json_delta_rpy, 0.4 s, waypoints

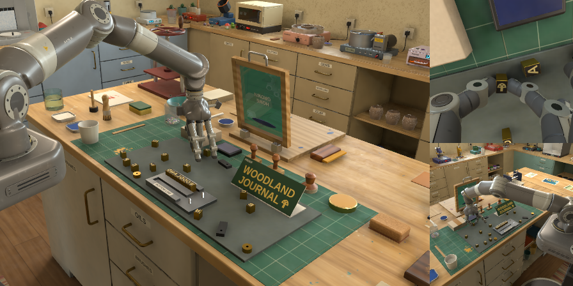R 755 33 38, -3 -4 -100, -49 -87 5, 11, tips 0 -18 176, 30 94 176, 0 16 178, -30 98 175. Base. Camera -332 -832 693, 74 53 -42, 59 -81 2

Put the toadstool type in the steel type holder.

{"arm": {"position": {"x": 0.1, "y": 0.1, "z": 13.1}, "rotation": {"roll": 0.0, "pitch": 0.0, "yaw": 0.3}, "grip": 0.12, "thumb": {"thumb_x": 0.0, "thumb_y": -3.6, "thumb_z": -0.2}, "index": {"index_x": 0.0, "index_y": -0.1, "index_z": 0.1}, "middle": {"middle_x": 0.0, "middle_y": 3.8, "middle_z": -0.2}, "ring": {"ring_x": 0.0, "ring_y": -0.4, "ring_z": 0.2}}}
